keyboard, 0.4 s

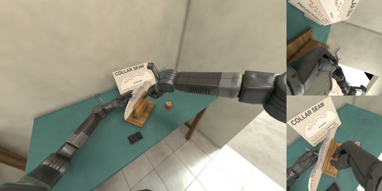R 3 389 447, -66 75 4, 41 32 86, 1, tips 15 35 124, 16 58 125, 6 43 74, -10 41 66, -22 39 59. L -87 388 491, 76 -65 0, -43 -50 -75, 0, tips 15 -40 125, 16 -53 126, 6 -44 71, -10 -41 63, -21 -39 57. Base. Head 14 35. Camera 578, -1 65 76, 100 2 0

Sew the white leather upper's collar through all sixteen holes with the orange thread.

L> f5 s4 i3 e3 j6
